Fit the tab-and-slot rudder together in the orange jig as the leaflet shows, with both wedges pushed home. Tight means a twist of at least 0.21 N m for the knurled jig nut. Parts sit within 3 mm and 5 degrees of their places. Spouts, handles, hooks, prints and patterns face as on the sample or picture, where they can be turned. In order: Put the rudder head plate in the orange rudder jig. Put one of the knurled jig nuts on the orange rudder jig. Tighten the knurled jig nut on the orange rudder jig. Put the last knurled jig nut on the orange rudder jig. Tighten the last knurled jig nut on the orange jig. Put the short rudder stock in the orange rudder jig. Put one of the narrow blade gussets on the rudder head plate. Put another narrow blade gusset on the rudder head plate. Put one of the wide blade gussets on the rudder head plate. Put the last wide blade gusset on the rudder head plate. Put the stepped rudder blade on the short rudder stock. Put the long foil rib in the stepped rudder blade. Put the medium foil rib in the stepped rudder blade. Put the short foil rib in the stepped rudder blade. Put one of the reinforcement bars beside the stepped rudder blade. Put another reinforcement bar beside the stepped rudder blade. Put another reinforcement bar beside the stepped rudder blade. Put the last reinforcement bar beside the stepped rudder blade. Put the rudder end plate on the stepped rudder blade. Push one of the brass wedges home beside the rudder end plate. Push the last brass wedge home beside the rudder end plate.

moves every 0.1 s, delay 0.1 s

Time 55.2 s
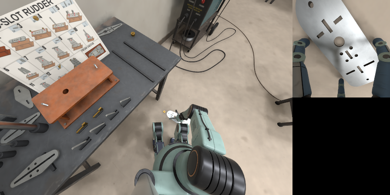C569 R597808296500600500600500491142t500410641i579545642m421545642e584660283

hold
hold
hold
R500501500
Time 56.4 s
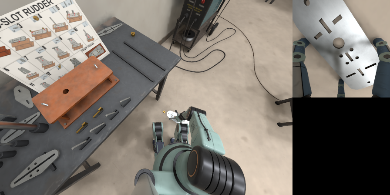C569 R597810296500600500600500491142t500409641i579545641m420545641e583663280

Ri499500500
Rm502499501
Rm503499501
Ri499500501
hold
R499501500i498500501
hold
Rm503499502
hold
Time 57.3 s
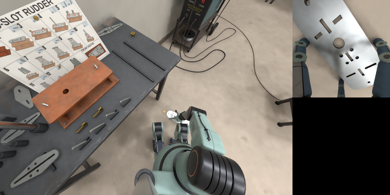C569 R597810296500600500600500491142t500410642i578546641m421546641e583663280

hold
R500498500
R500494500
R498492501500501499500
R497492503500503499500i501500500m499500500
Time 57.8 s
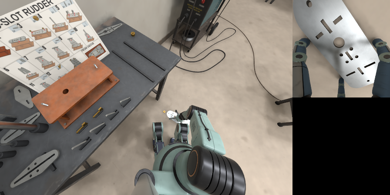C569 R597809296500600500600500491142t500410642i577545642m424545643e584661282

R494495507500507499500m498501499
R490497510499510499500
R489498512499511499500
R489499513499512498500
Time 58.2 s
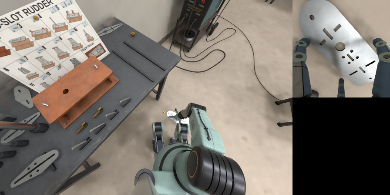C569 R593807299502600500598498480142t500410642i578545642m422545642e582659286

R489499512499512498500
R488499512500512499500
R489499512500512499500
R489499512499512499500
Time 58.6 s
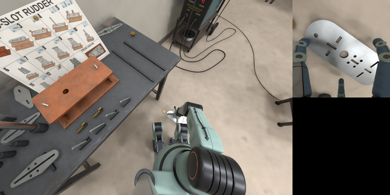C569 R588806305503600498593496463142t500410642i578545642m422545642e577659288

R491499509499510499500
R493499507500507499500
hold
R499500501
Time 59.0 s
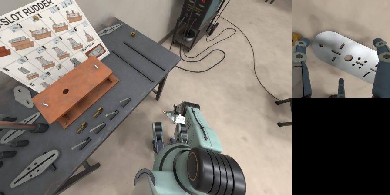C569 R585806308505600497587494452142t500410642i578545642m422545642e573659288

hold
hold
R500503500
R500505501
R500506501
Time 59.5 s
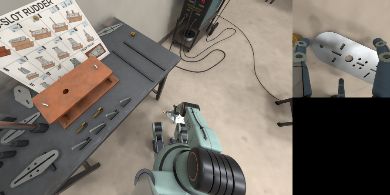C569 R585807308505600497587494451142t500410642i578545642m422545642e572660288

R500505500
R500503500
hold
hold
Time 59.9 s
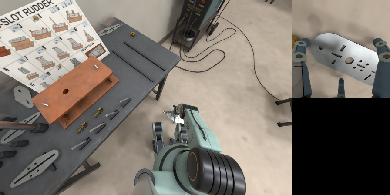C569 R585808309505600497587494452142t500410642i578545642m422545642e572663285

hold
R500501501500501500500
R501502501
R501502500
R500502500
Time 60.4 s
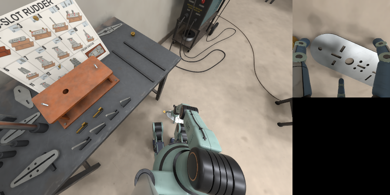C569 R585809309505600497587495451142t500410642i578545642m422545642e572664284

R500501500501500500500
R500501500
R500500500499500500500
Rt500501500
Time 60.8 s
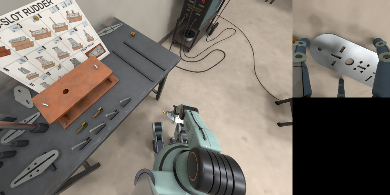C569 R585809309504600498587495451142t500409642i578545642m422545642e572664284

hold
Rt500500499
hold
hold
Rt500511505i489493505m511493505
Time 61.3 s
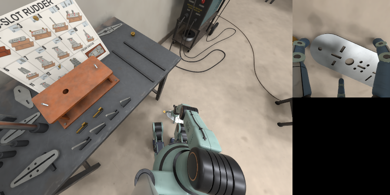C569 R585809309504600497587495451142t500409641i578545642m422545642e572664283

hold
Rt500510505
Rt500509504i490495502m510495502
Rt500509503i489494500m511494500
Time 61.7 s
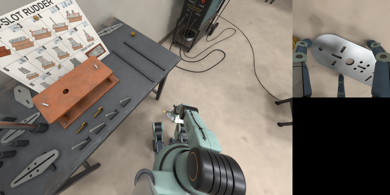C569 R585809309504600498587496451142t500413644i568539646m432539646e572664284

Rt500511503i490494500m510494500
Rt500513503i491494500m502499500
R501501499500500499500t500507503i499500501m502499501
Rt500510504i495498502m508497502
Rt500510504i493498502m511494502
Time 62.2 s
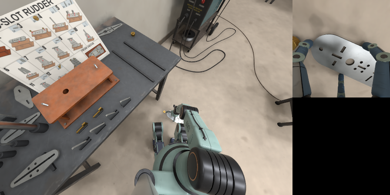C569 R585809309504600498587496451132t500416644i559533646m438535646e572664284

Rt500512504i491497501m511494502
hold
Rm510496502
Rt500510504i494499501m509497502
hold
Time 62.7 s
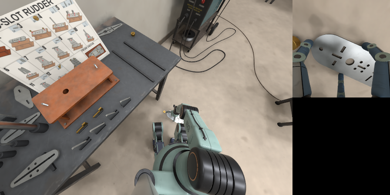C569 R585809309504600498587496451131t500416645i558533647m439534647e572664284

R500500500500500500500
hold
hold
hold
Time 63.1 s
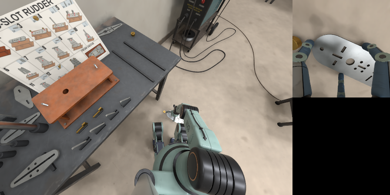C569 R584808309503600498587496451130t500418646i558534647m440534647e572663285

Rt500507502i495498501m508497501
Rt500503501i498499500m503499500
Rt500499500i501500500m499500500
Rt500498500i502502500m498501500
Rt500496499i504503500m496503500
Rt500490495i516510497m486509497
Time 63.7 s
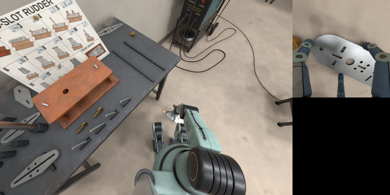C569 R585808309504600498587496451134t500415645i559534647m438534647e572663285

Rt500486491i518511495m484511495
Rt500486490i515508495m487508495
Rt500499499m494504497
Rt500506504
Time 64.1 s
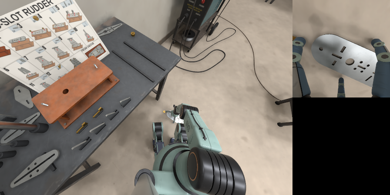C569 R585809309504600498587496451142t500402637i577545643m423545643e572664284

Rt500508505
hold
hold
hold
R502501499
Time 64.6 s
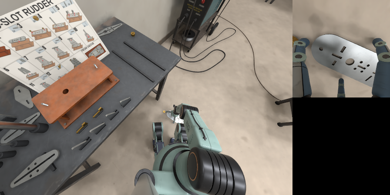C569 R585809309504600498587496451142t500409642i578545642m422545642e572664284

R503502497
R503502497
R503501498
hold
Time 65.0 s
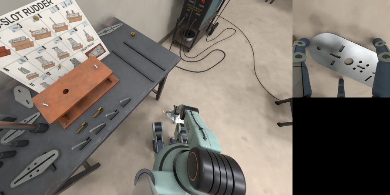C569 R586809308504600498587496451142t500409641i578545642m422545642e572664283

hold
Rt500502501
hold
Rt500501500i493496504m507496504
Ri488493505m512493505
Ri488493504m512493504
Ri491495502m509495502
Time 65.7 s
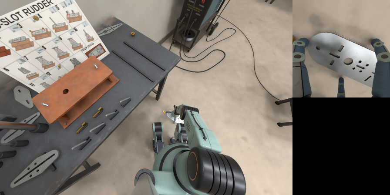C569 R586809308504600498587496451142t500408641i573542645m426542645e573664283

Ri489494500m511493500
Ri489494500m511494500
Ri489494500m511494500
Rt500503503i497499501m502499501
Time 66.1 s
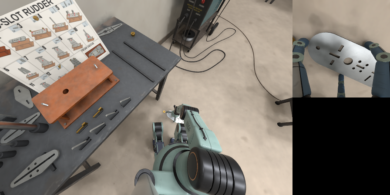C569 R586809308504600498587496451140t500408641i562535646m438535646e573664283

Rt500511506i495498502m506497502
Rt500513506i492496502m510496502
Rm511495502
Rt500510504
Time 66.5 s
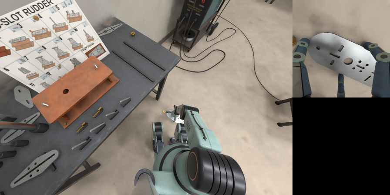C569 R586809308504600498587496451138t500410643i560535647m438535646e573664284

R501501499500500500500i492495502m511495502
hold
hold
Ri492497501
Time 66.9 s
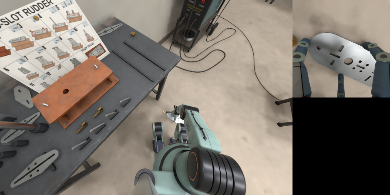C569 R586809308504600498587496451136t500411643i560534647m439534646e573664284

R500502500
Rt500509504
hold
hold
Rt500508503i491496502
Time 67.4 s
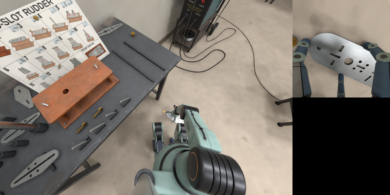C569 R586809309503600498587496451136t500411643i560534647m439534646e573664284

hold
hold
R501501499
hold
hold
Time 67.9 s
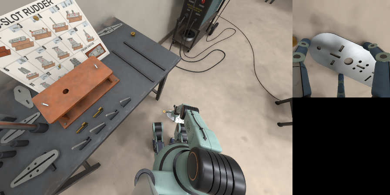C569 R586809308504600498587496451136t500411643i560534647m439534646e573664284

hold
Ri491497501m512496502
hold
hold
R501500499501500501500
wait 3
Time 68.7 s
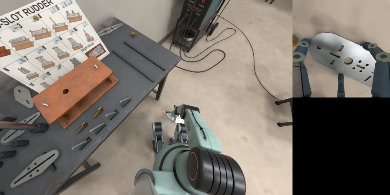C569 R586809308503600499587497451135t500411643i559534647m439534646e573663284

hold
R501500499
hold
hold
hold
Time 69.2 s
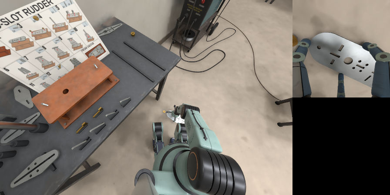C569 R586808308503600499587497451134t500412643i559533647m440534647e573663285

hold
R500500500500500501500
hold
hold
R501501499i492498502m511497502
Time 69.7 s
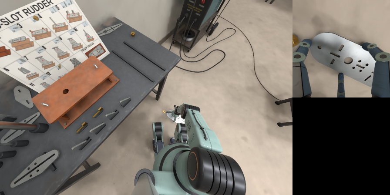C569 R586808308502600499587498451132t500414644i558533647m441533647e574662285

Rt500508503i494497501m508497501
Rt500509504i491495501m511495501
Rt500512504
hold
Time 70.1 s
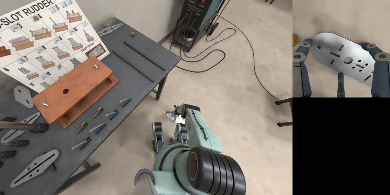C569 R586808308501600499587498451129t500415645i557532647m441533647e574662285

R500502499t500511504i491496501m510495501
R500499499t500508502i497499501m505499501
R500495498t500504501i507505500m496504501
R500492499t500501500i514509500m489508500
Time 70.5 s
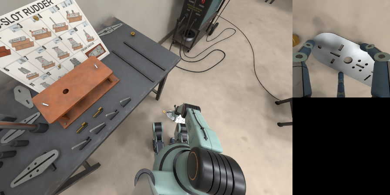C569 R586807309501600499587499451120t500421647i554530648m444531647e574661286

R500490499t500497499i514508499m487508499
R500490500
R500492499
R500495500
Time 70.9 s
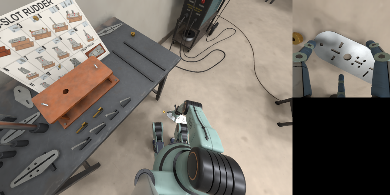C569 R586804308502600499587498451140t500422647i567539647m433539647e575656291

hold
hold
hold
R495499499498500498500
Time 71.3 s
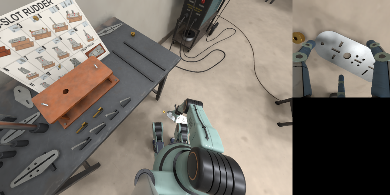C569 R586802308502600499587498451141t500421646i568539647m432539647e576654292

R490498499497500496500
R488497499497500494500
R488497499497500494500
R491500500497500495500
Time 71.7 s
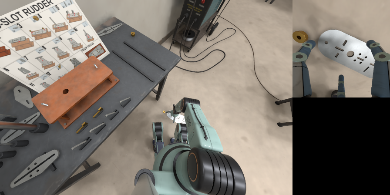C569 R582801308508600495587491451141t500421646i568539647m432539647e571654294

R494504501498501497500
R497508500499501498500
R498510500500500499500
R498507502
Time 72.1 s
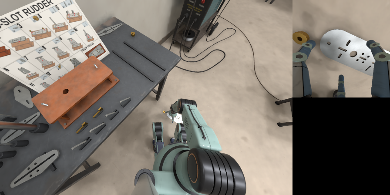C569 R580803308512599493586486451141t500421646i568539647m432539647e567656293

R497504502
R495502503
R494501503
R494500503
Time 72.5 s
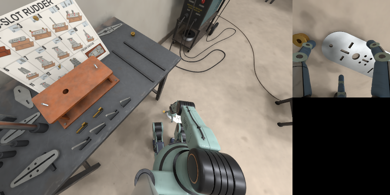C569 R578805309512599493586486451141t500421647i568539647m432539647e565659291

R494500503
R495500503
R496500502
hold
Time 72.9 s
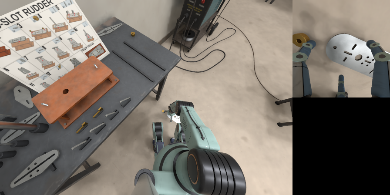C569 R576805310512599493586486451141t500421647i568539647m432539647e564659291

hold
hold
R498500502
R496500503
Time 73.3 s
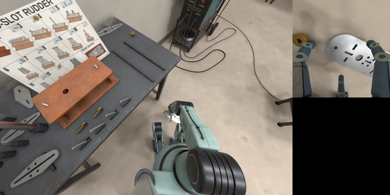C569 R575805310512599493586486451141t500421647i568539647m432539647e563659291

R496501503
R496501503
R496501502
R496500502
